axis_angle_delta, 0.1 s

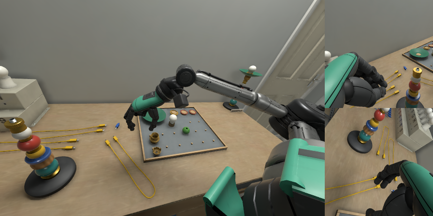R 418 -231 185, 0 0 -100, 64 77 0, 48, tips 15 15 124, 24 78 126, 6 78 125, -10 40 66, -21 39 60. L 564 208 316, -23 -57 -79, -73 63 -25, 0, tips 14 -42 124, 22 -52 126, 4 -52 125, -12 -51 122, -28 -53 109. Base. Head -41 24. Camera 173 -61 472, 58 -60 -55, -64 -76 15

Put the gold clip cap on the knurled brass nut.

right position: -1.4 -3.7 -3.2; rotation: -0.04 0.06 1.00 4.2; thumb: -0.1 0.0 0.0; index: 0.1 0.0 0.0; middle: -0.1 0.0 0.0; ring: 0.0 0.0 0.0; little: 0.0 0.0 0.0
left position: 0.1 0.0 0.1; thumb: 0.1 -0.3 -0.1; index: -0.1 0.3 -0.1; middle: 0.0 0.0 0.0; ring: 0.0 -0.1 0.0; little: 0.0 0.0 0.0
base: 0.0 0.0 0.0
